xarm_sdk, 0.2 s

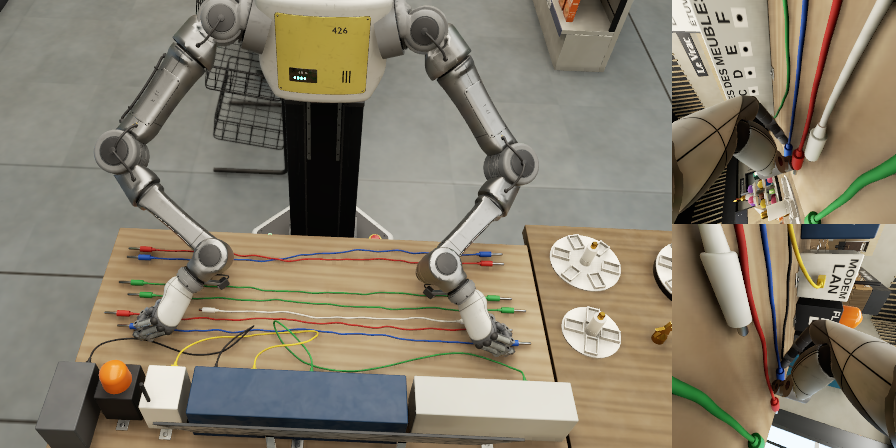R 660 -379 11, -1 -83 -56, 100 -1 0, 11, tips 15 31 134, 16 70 135, 7 47 80, -11 43 71. L 665 441 12, 0 83 -56, -100 -1 0, 11, tips 15 -31 134, 16 -70 136, 7 -47 80, -11 -43 71. Base. Camera 1385 49 1246, -65 0 -76, -3 100 3
right.set_servo_cartesian([659.8, -379.1, 11.3, 179.5, 56.0, 88.9])
right.set_gripper_position(94)
right.move_thumb(15.3, 31.0, 134.2)
right.move_index(16.1, 70.2, 135.4)
right.move_middle(6.8, 47.2, 79.8)
right.move_ring(-10.6, 43.3, 71.4)
left.set_servo_cartesian([664.5, 441.4, 12.3, -179.8, 55.8, -89.4])
left.set_gripper_position(93)
left.move_thumb(15.4, -31.0, 134.1)
left.move_index(16.2, -70.1, 135.6)
left.move_middle(6.8, -47.0, 80.1)
left.move_ring(-11.1, -43.2, 71.4)
base.move(0.0, 0.0, 0.0)

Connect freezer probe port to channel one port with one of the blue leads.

right.set_servo_cartesian([659.6, -379.3, 9.5, 179.7, 55.8, 89.1])
right.set_gripper_position(0)
right.move_thumb(16.4, 35.1, 134.1)
right.move_index(17.1, 65.4, 135.3)
right.move_middle(6.7, 47.4, 79.1)
right.move_ring(-10.6, 43.2, 71.0)
left.set_servo_cartesian([664.1, 441.5, 9.3, -179.4, 55.8, -89.0])
left.set_gripper_position(39)
left.move_thumb(16.3, -35.0, 134.1)
left.move_index(17.2, -64.7, 135.8)
left.move_middle(6.7, -46.7, 79.9)
left.move_ring(-11.1, -43.2, 71.5)
